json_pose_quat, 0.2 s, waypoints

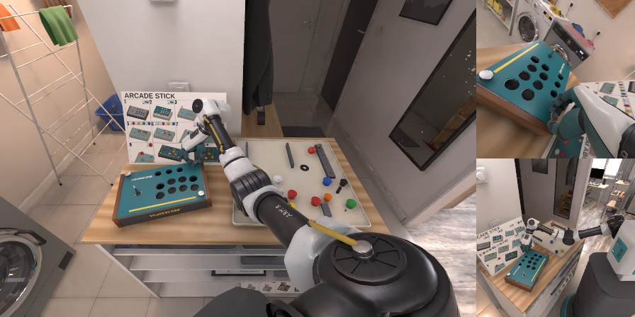R 602 -267 75, -1 0 -100, 40 92 0, 14, tips 15 32 124, 24 61 125, 6 62 125, -10 40 65, -21 40 59. Base. Head -38 42. Camera 73 -55 610, 57 -45 -69, -61 -79 2
{"arm": {"position": [0.602, -0.267, 0.075], "rotation": [0.005, -0.202, -0.979, 0.001], "gripper": 0.014, "thumb": [0.015, 0.032, 0.124], "index": [0.024, 0.061, 0.125], "middle": [0.006, 0.062, 0.125], "ring": [-0.010, 0.040, 0.065], "little": [-0.021, 0.040, 0.059]}, "base": [0.000, 0.000, 0.000], "head": [-0.662, 0.733]}

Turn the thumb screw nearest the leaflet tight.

{"arm": {"position": [0.601, -0.267, 0.075], "rotation": [0.003, -0.393, -0.920, 0.001], "gripper": 0.001, "thumb": [0.016, 0.043, 0.120], "index": [0.023, 0.054, 0.123], "middle": [0.006, 0.057, 0.123], "ring": [-0.009, 0.040, 0.062], "little": [-0.021, 0.040, 0.056]}}
